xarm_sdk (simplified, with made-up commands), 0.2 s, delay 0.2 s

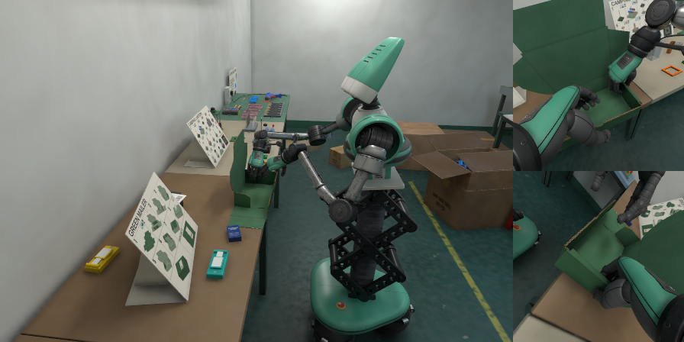R 542 -110 40, 11 -8 -99, -2 100 -9, 4, tips 15 39 123, 20 59 125, 3 58 124, -12 57 121, -26 56 109. L 438 10 126, -1 -42 -91, -100 7 -2, 62, tips 15 -15 124, 21 -91 126, 4 -91 126, -13 -89 121, -28 -94 107. Base. Camera 319 1517 824, 13 -90 -41, -99 -14 0
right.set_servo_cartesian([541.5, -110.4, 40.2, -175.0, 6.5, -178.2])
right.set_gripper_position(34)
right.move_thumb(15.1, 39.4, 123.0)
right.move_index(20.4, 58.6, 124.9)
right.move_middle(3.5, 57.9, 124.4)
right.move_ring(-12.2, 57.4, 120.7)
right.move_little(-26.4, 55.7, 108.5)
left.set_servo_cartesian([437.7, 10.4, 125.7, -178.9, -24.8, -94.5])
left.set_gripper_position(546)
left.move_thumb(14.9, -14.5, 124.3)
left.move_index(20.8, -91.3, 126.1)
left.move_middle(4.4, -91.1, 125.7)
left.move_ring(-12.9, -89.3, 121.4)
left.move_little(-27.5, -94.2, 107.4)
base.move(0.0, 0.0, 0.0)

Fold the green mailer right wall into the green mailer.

right.set_servo_cartesian([541.4, -110.2, 40.6, -175.1, 6.5, -178.3])
right.set_gripper_position(0)
right.move_thumb(17.1, 61.4, 114.0)
right.move_index(20.6, 44.6, 119.6)
right.move_middle(4.3, 48.3, 119.7)
right.move_ring(-11.9, 54.9, 119.8)
right.move_little(-27.4, 56.7, 108.5)
left.set_servo_cartesian([431.7, -54.2, 125.4, -175.3, -1.3, -107.0])
left.set_gripper_position(541)
left.move_thumb(14.7, -8.9, 124.4)
left.move_index(20.7, -84.2, 125.7)
left.move_middle(4.4, -84.7, 125.3)
left.move_ring(-12.9, -85.1, 121.3)
left.move_little(-27.5, -87.0, 108.7)
base.move(0.0, 0.1, 0.0)
